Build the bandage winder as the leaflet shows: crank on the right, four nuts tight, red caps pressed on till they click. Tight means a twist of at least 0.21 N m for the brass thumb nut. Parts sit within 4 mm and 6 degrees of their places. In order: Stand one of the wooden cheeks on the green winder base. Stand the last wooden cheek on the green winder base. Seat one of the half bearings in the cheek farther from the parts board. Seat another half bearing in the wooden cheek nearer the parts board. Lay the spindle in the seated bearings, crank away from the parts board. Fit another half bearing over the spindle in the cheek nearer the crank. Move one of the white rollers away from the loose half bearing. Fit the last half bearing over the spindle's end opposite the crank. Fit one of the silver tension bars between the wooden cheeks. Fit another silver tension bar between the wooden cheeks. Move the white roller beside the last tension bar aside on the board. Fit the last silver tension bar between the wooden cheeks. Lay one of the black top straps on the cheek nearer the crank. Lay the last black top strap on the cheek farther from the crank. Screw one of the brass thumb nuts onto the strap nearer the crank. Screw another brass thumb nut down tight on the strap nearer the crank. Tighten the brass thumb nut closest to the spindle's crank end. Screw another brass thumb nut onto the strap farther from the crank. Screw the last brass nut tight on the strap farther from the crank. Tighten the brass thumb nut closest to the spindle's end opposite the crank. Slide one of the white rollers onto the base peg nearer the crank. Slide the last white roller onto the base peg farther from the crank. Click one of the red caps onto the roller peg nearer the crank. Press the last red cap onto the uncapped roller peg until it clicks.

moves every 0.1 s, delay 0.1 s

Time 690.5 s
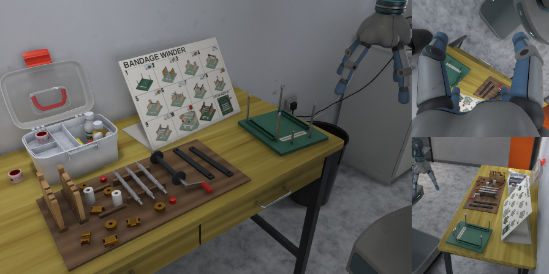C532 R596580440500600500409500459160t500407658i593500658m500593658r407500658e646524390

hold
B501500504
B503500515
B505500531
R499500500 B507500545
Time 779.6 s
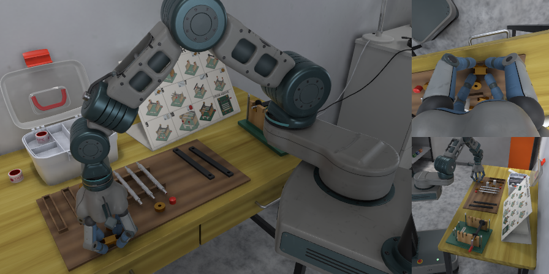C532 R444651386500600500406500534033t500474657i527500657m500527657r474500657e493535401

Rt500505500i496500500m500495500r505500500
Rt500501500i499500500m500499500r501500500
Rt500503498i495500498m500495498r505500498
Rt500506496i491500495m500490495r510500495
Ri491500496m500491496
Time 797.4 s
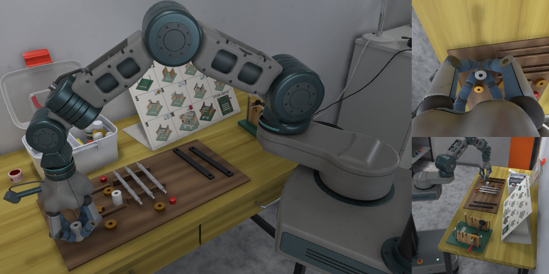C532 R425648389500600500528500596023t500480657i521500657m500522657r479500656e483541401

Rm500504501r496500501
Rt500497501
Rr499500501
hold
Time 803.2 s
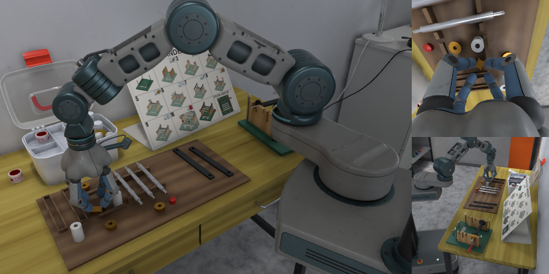C532 R431644410500600500468500405032t500475658i526500657m500525657r474500658e492541416

R500500501500481500500
R500500501500479500500
R499500501500482500500
R500500500500487500500
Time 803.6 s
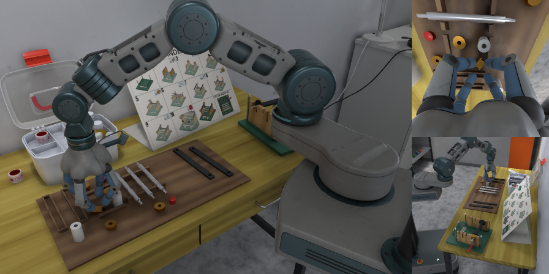C532 R430644410500600500493500400032t500475658i526500657m500525657r474500658e492541416

hold
hold
R500500501500500500500
hold
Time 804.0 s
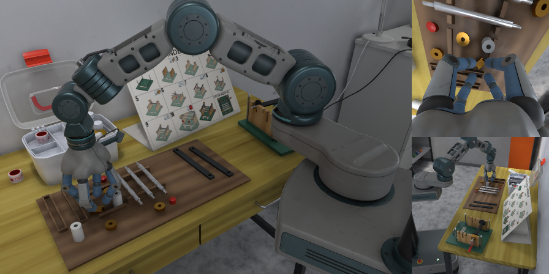C532 R430644410500600500504500400032t500475658i526500657m500525657r474500658e492541416

hold
R500505500t500506500i495500500m500495500r506500500
R500510500
R500508500t500506500i495500500r506500500e500507501
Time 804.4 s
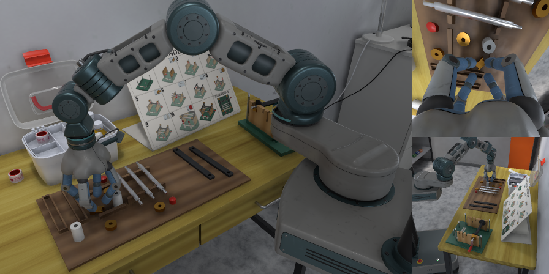C532 R430645410500600500504500400030t500476658i525500657m500524657r475500658e492542416

Rt500506500i495500500m500495500r506500500
Rt500506500i495500500m500495500r506500500
Rt500506499i495500500m500495500r506500499
Rt500506499i495500500m500495500r506500499
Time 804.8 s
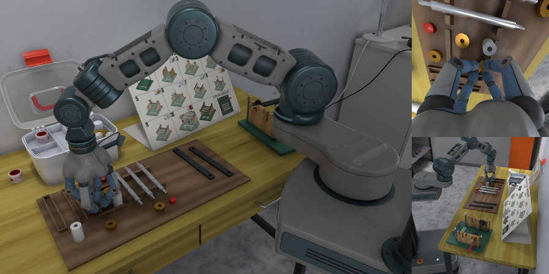C532 R430647410500600500504500400015t500484658i519500657m500518657r483500658e491543417

Rt500505500i495500500m500495500r506500500
Rt500504500i495500500m500495500r505500500
Rt500505500i495500500m500495500r505500500
Rt500505500i494500500m500495500r506500499
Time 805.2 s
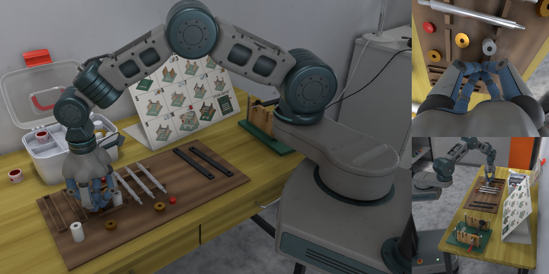C532 R430647410500600500504500400005t500489658i514500658m500513658r488500658e491543417

Rt500505499i493500499m500494499
R500503500i495500498m500496498r506500497
R500506500500499500500t500508496i491500495m500492496r510500495
R500507500
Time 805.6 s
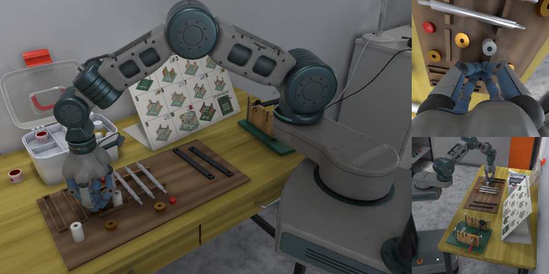C532 R430647410500600500504500400002t500490659i512500660m500511659r488500660e491544417

R500505500t500507497i492500496
Rt500508496i490500495m500491496r512500495
Rt500511494i486500492m500487493r515500492
R500503502500502500500i485500492m500486493r516500492
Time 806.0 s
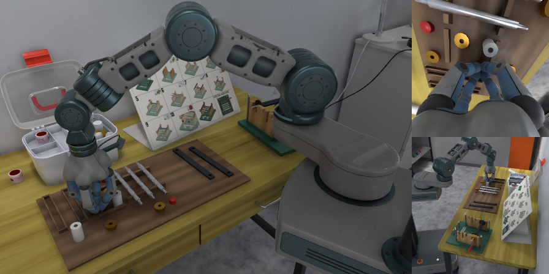C532 R430648410500600500505500400001t500491659i512500659m500511658r489500659e491544416

R500504503500504500500t500512494i484500491m500485492r517500491
R499503507500506499500
R499503510500509499500
R499503511500511500500
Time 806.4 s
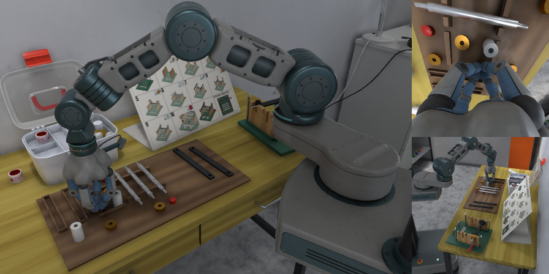C532 R430649412500600500499500400000t500491659i512500659m500510658r489500659e491545417

R499503512500512500500
R499503512500511499500
R499503511500510499500
R500503508501508500500
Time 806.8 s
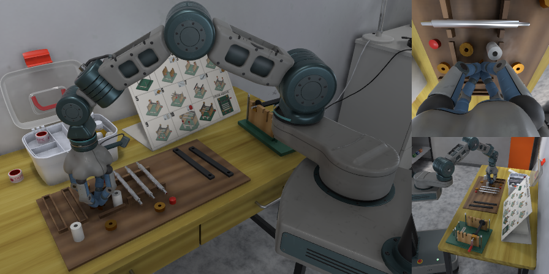C532 R429648415499600500485500401000t500491659i512500659m500510658r489500659e490545419

R501503506501506500500
R501502504500503499500
R501501503
R500499501
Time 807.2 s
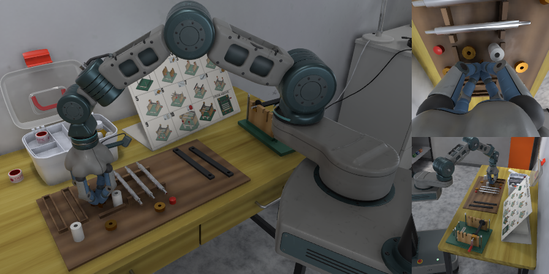C532 R429648418500600500476500403000t500491659i512500659m500510658r489500659e490545420

R500496501
R500496500
hold
hold
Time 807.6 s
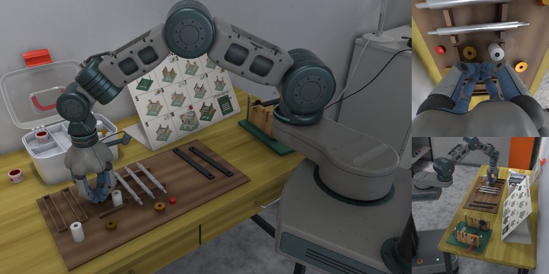C532 R429647418500600500476500403000t500491659i512500659m500510658r489500659e490544420

hold
R500493500500502500500t500509494i487500492m500489493r514500491
R500486500500506500500t500496498i499500496m500501497r502500496
R500487500500517500500t500486499i512500498m500514499r487500498
R501492500500529500500t500482500i517500500m500519500r482500499
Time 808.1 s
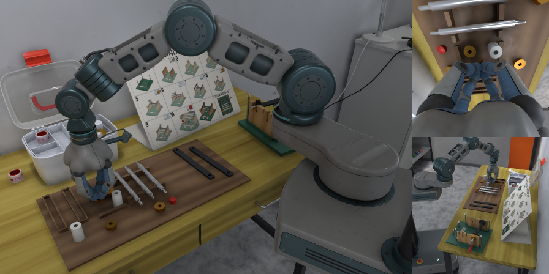C532 R429645418500600500472500404001t500490658i512500658m500510658r489500659e491543420

R500494500500537500500t500484500i515500501
R500494501500540500500r491500500
R500494500500541500500e502498500
R500494500500542500500
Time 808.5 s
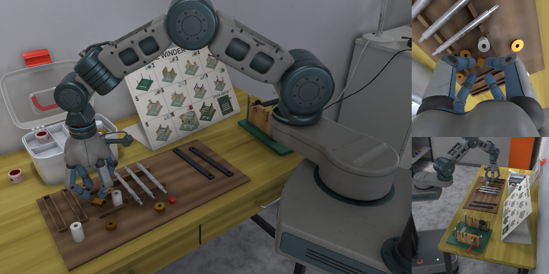C532 R429641418500600500429500429037t500472658i528500658m500528657r472500658e492540420

R500493500500542500500
R500493500500542500500
R500493500500542500500
R501495500499542500500
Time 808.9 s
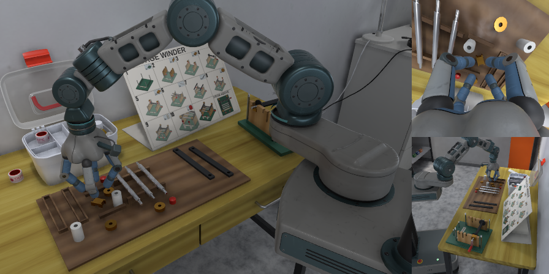C532 R429638418500600501401500484039t500471657i529500658m500529658r471500657e492538419

R500499499499542500500
R500503499500542500500
R500506499500541500500
R500506498500538500500e498503499
